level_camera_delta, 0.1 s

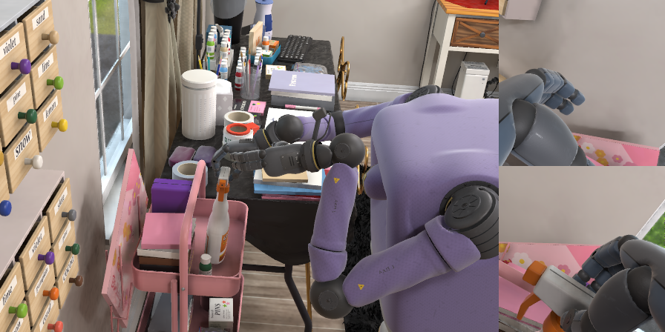R -20 851 1446, -38 92 -14, -92 -36 13, 19, tips 17 22 105, 26 57 106, 7 57 106. L 49 659 1213, -50 39 78, 82 -8 57, 83, tips 17 11 104, 26 -92 107, 7 -92 107. Camera 1817, 2 50 87, 100 -5 0

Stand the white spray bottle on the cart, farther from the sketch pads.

R501495500500500500485t503528489i500482492m500491497 L500500500500500500500
